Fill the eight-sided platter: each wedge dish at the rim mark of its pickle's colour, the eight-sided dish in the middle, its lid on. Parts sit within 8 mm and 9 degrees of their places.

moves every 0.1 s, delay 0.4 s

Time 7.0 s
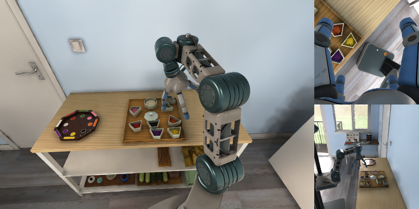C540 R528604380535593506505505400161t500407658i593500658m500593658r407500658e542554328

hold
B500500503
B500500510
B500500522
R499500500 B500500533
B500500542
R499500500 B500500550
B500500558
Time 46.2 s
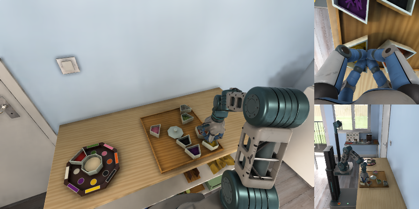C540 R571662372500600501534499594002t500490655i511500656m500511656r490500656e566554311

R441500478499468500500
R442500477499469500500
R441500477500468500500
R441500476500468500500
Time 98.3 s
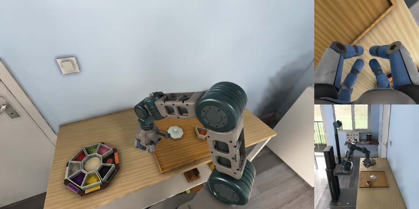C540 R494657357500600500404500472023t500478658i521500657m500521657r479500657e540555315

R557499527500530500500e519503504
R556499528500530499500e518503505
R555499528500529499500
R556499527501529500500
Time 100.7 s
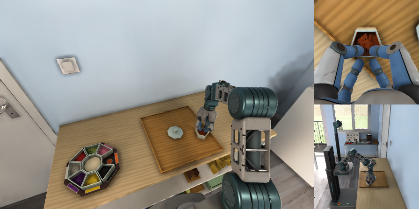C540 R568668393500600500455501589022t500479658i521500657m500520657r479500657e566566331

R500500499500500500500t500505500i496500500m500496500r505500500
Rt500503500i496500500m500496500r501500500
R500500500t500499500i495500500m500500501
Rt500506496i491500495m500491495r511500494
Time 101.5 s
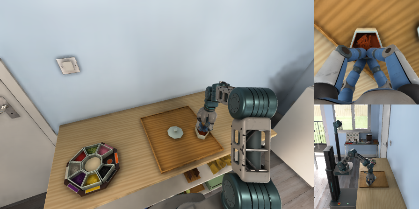C540 R568668393500600500455500589008t500487657i513500658m500514658r486500658e567567331

R500494500i462500467m500461467
R500484500t500527481
R496472499
R488461496500502500500
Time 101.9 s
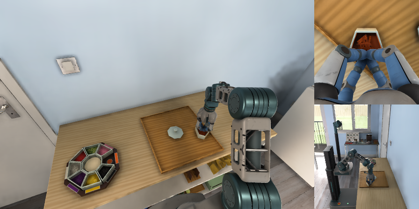C540 R568668393500600500455500589002t500490655i511500656m500511656r489500656e567567331

R473464490500506500500
R455480484500510500500
R443494480499512500500
R438500478499513500500
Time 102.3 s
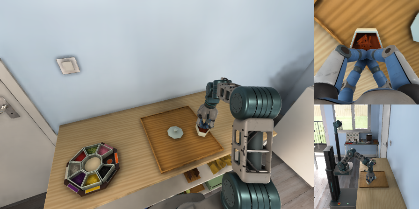C541 R566657392500600500456500590002t500489655i511500656m500511656r489500656e565562326

R439500477499513500500
R439500478500513501500e482498493
R439500478500513501500
R440500477499513501500
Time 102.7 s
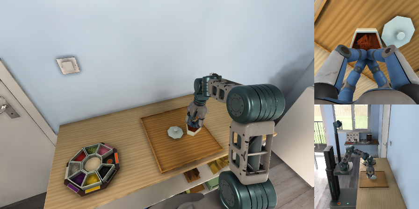C541 R544652384500600500472500596002t500490655i511500656m500511656r489500656e557557320

R439499478499512501500
R439500478500512500500
R440500477500513500500
R440500478499513501500
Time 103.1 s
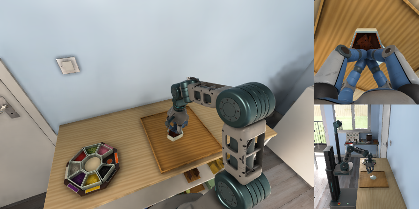C540 R518652375500600500491500600002t500490655i511500656m500511656r489500656e549556317

R440499478499513501500
R440500477500513501500e469508505
R439500477500513501500
R440500477500513501500
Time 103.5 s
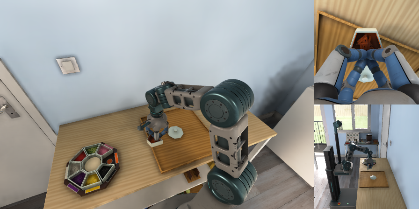C540 R492652365500600500510500600002t500490655i511500656m500511656r489500656e538556319

R441503479500512500500
R444506480500512500500
R452508482500510501500
R463510486500508501500i462499466m499461466r541499464
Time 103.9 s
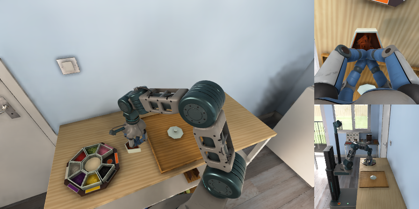C540 R466653355500600500528500596002t500490655i511500656m500511656r489500656e523559322

R478508492500505501500
R491503497
hold
hold
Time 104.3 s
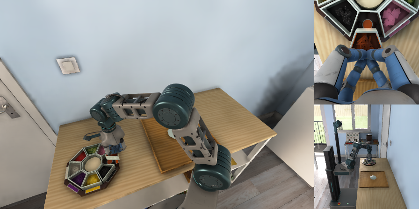C540 R445656347501600500543500590002t500490655i511500656m500511656r489500656e507564323

hold
R500507501
R500514502
R499519501
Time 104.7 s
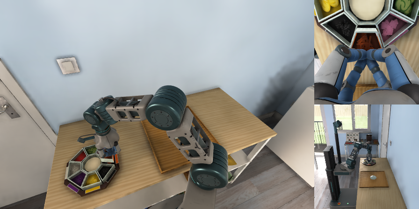C540 R443657346500600500544500590002t500490655i510500656m500511656r489500656e505564324

R499520500
R499518499
R500514500t500520487i469499476m499469476r533499475
R500508500t500507496i488500493m500488493r512500493
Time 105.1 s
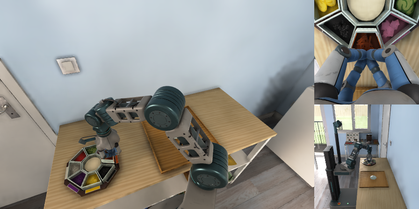C540 R442662347500600500544500590002t500490655i510500656m500511656r489500656e504566324

R500503500t500499500i501500500m500501500r499500500
Rt500497500i503500500m500503500r497500500
Rt500495500i505500500m500505500r495500500
Rt500492500i508500500m500508500r491500500
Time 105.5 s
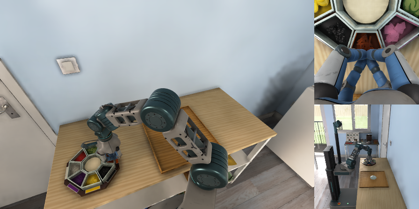C540 R442668347500600500544500590003t500489656i511500656m500511656r489500656e501568325

Rt500491501i509500501m500509501r490500500
Rt500494501i506500501m500506501r494500500
R500498500t500498501m500502501
R501488500500501500500r501500501
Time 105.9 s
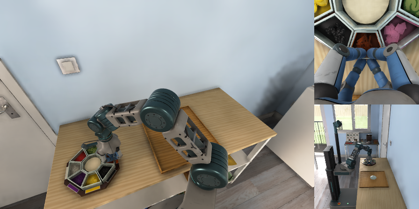C540 R442669347500600500544500590014t500484656i516500656m500516656r484500657e501568325

R504478502501503501500t500493501i507500501m500507501r493500501
R519476510505510503500m500507500e528489490
R537481519508518505500
R549488525510523507500t500498500i503500500
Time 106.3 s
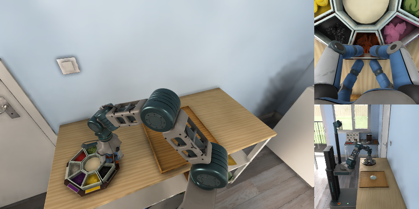C540 R442667347500600500544500590025t500478657i522500657m500522657r478500657e502567325

R552494527511525509500
R553497527511526510500
R554497527511526511500
R554498528510525513500
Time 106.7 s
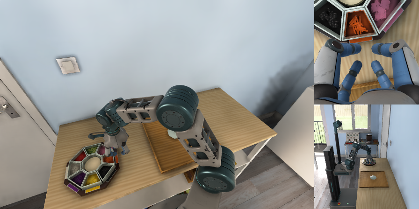C540 R455658354494599511564496577038t500471658i528500658m500528657r471500658e517561320

R553498528509524514500
R554498528509524515500
R553498528508524516500
R553498527507523518500
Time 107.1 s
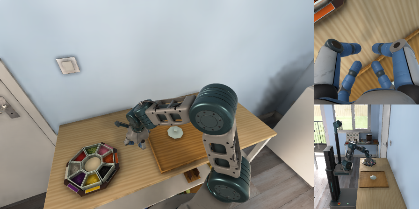C540 R478657367485594531589499546038t500471658i529500658m500529657r471500658e537556312

R554499528507522519500
R553502528507521520500e521505494
R550507526506519520500
R542510521505515517500
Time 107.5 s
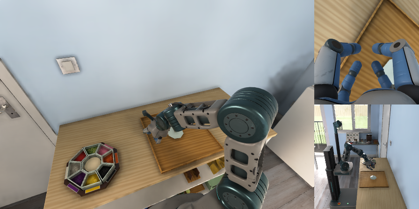C540 R501656379477585548597519513039t500471658i529500658m500529657r471500658e550554305

R531510517504511513500
R516506509502506507500
R505502503
hold
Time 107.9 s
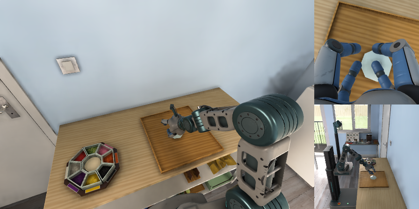C540 R522658390470572562588546490039t500471658i529500658m500529657r471500658e558556306

hold
hold
hold
hold
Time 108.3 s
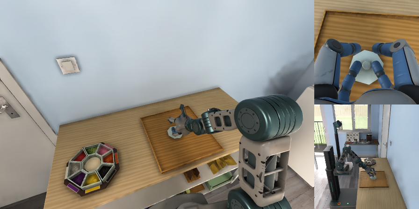C540 R526659393469569565585551486039t500471658i529500658m500529657r471500658e560558308

R499500499
hold
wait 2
R501508501
R501516501
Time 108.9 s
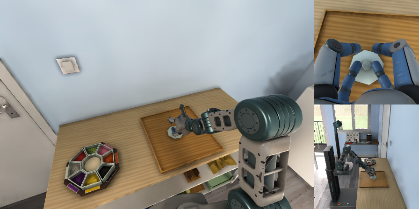C540 R526659393469569565585551486039t500471658i529500658m500529657r471500658e560558308

R501517500
R500514499t500506500i493500500m500494500r507500500
R500510499t500502499i497500499m500498499r503500499
R500506501t500505498i492500497m500493498r508500497
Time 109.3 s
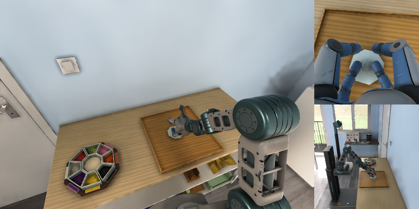C540 R526663393469569565585551486039t500471658i529500658m500529657r471500658e559559311

Rt500506497i490500495m500489495r511500494
Rt500508496i487500494m500487494r514500493
Rr513500494
Rt500504498m500488495r512500495
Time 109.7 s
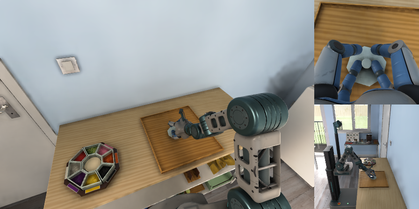C540 R526667393469569565585551486032t500475657i524500657m500526657r475500657e559561314

Rt500502500
hold
hold
hold
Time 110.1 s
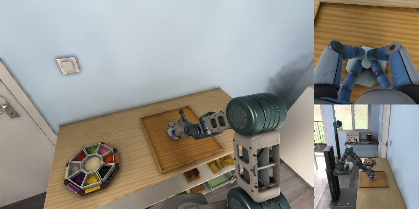C540 R526668393469569565585551486022t500482653i512500651m500523656r478500655e558561315

hold
R501499500
hold
hold
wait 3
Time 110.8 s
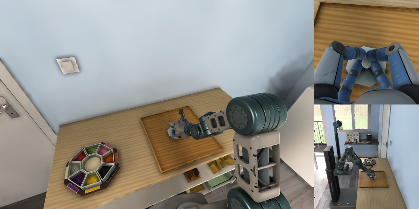C540 R526667393469569565585551486020t500484653i512500651m500523656r478500655e559561314

R500490499
R497480498
R486473493500497499500
R471472487500493500500
R457481480500490500500
R448492474500487500500e489497489
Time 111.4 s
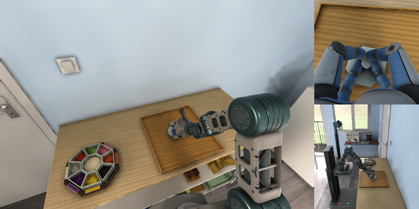C540 R526663393469569565585551486020t500484653i512500651m500523656r478500655e559559311

R444497473499486500500
R444496472500486500500
R443497473500486500500
R443497473500486500500
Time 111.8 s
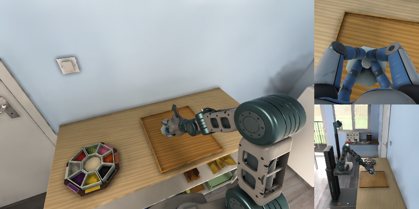C541 R509655384460569560586551498020t500484653i512500651m500523656r478500655e557555303

R444497472500486500500
R444497472500485500500
R443497473500485500500
R443496473499486501500
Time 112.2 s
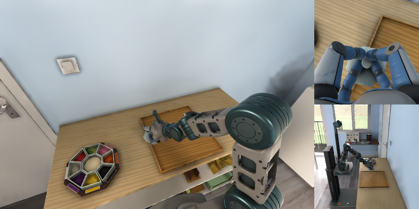C540 R484654372449570551585550516020t500484653i512500651m500523656r478500655e550555304

R444497472499486501500e478507506
R444497472500486500500
R444497472500486500500
R444498473500486500500
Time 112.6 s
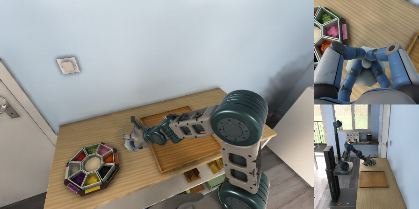C540 R460653360440570538580551533020t500484653i512500651m500523656r478500655e541556307

R446502475500486501500
R450506476500487501500
R460508481500490501500
R473508486500493500500
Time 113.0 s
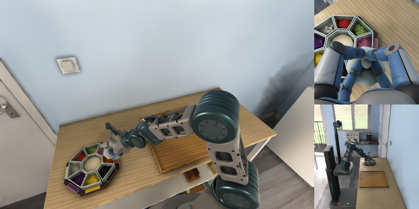C541 R435652348433570525571550549020t500484653i512500651m500523656r478500655e529559310

R487505493
R496501499500499501500
hold
hold
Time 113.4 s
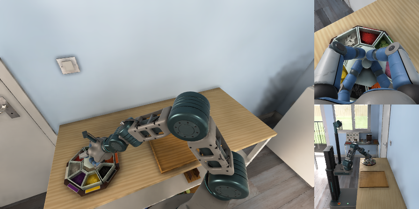C540 R417655339430570514563551559020t500484653i512500651m500523656r478500655e517564314

hold
hold
hold
hold
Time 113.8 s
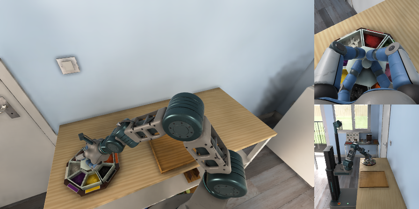C540 R416655338429569514562551560020t500484653i512500651m500523656r478500655e516564315

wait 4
R500506499500502500500
R499511499500503500500
R499513500
R500510500
Rt500497501i504500502m500493497r507500497
R500500500t500492503i511500505m500501500r499500500
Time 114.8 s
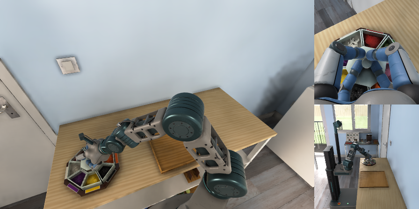C540 R416657338430569515563551559020t500484653i512500651m500523656r478500655e514565314

R500498500t500488504i516500506m500506502r494500502
R500497500i514500505m500507502r493500502
R500497500m500506502r494500502
Rm500505501
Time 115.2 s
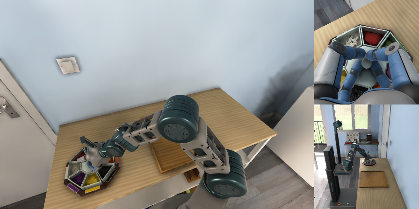C540 R416660338430569516563551558021t500482654i513500652m500522656r478500656e513566315

Rm500502500r499500500
Ri501500500
hold
hold
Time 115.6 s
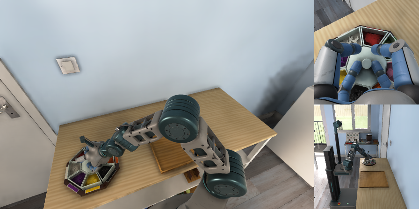C540 R416659338430569515563551558038t500472657i528500657m500529658r471500657e513566315

R500501500
hold
Rm500501501
R500501500
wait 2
R500490500
R501477501500501500500
R506464507500502500500
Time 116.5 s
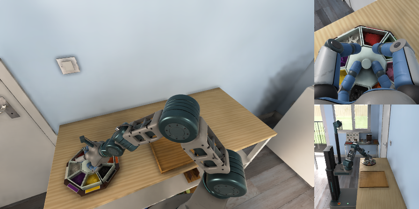C540 R416659338430569515563551558038t500471658i529500657m500528657r471500657e513566315

R513460514500504499500m500499500
R524468525500508499500e529489494
R533480534500511499500
R538486539500512499500
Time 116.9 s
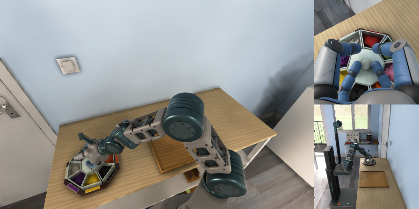C540 R417651339430569516564551557039t500471658i529500657m500530658r471500657e518562314

R538488541499513499500
R538488540500513499500
R538488539500513500500
R538489538500512501500
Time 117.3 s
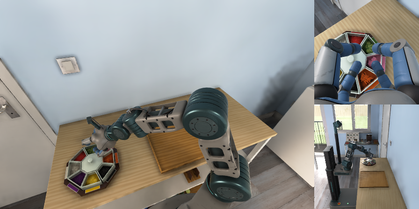C540 R430640353434570526572550547038t500471658i529500657m500529658r471500657e530557312

R536489538501512501500
R529490531501510500500
R521493522501507500500
R511497512
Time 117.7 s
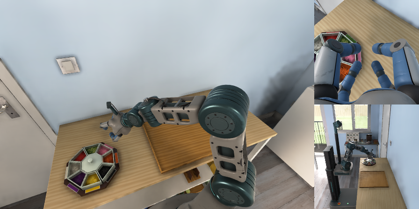C540 R447635370440571538580551533038t500471658i529500657m500529658r471500657e539555311

hold
R499500500500501500500
hold
hold
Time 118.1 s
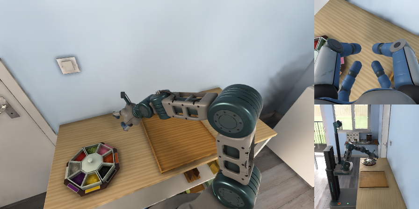C540 R456632381444570545583551525038t500471658i529500657m500529658r471500657e543554310

hold
hold
hold
hold
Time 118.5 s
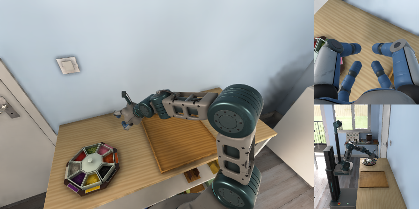C540 R456632381444570545583551524038t500471658i529500657m500529658r471500657e543554310

hold
hold
hold
hold
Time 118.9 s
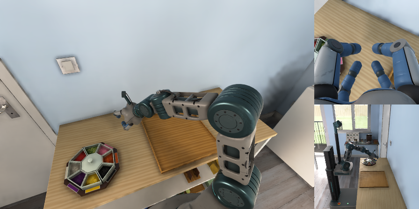C540 R456632381444570545583551524038t500471658i529500657m500529658r471500657e543554310

hold
hold
